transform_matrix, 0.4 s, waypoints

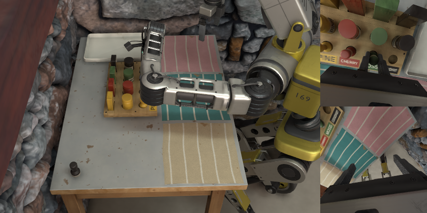R 345 -61 197, 0 0 -100, 0 -100 0, 110. L 513 153 53, 22 15 -96, 56 -83 0, 23. Base. Camera -120 994 1004, 37 -57 -74, -84 -54 0
right matrix: 1.000 -0.002 0.000 0.345 -0.002 -1.000 0.002 -0.061 0.000 -0.002 -1.000 0.197; gripper: 0.110
left matrix: 0.796 0.564 0.220 0.513 0.545 -0.826 0.148 0.153 0.265 0.002 -0.964 0.053; gripper: 0.023
base: 0.000 0.000 0.000

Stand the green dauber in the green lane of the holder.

right matrix: 1.000 0.000 0.001 0.345 0.000 -1.000 0.000 -0.060 0.001 0.000 -1.000 0.197
left matrix: 0.799 0.562 0.214 0.512 0.544 -0.827 0.142 0.152 0.257 0.003 -0.966 0.045; gripper: 0.010
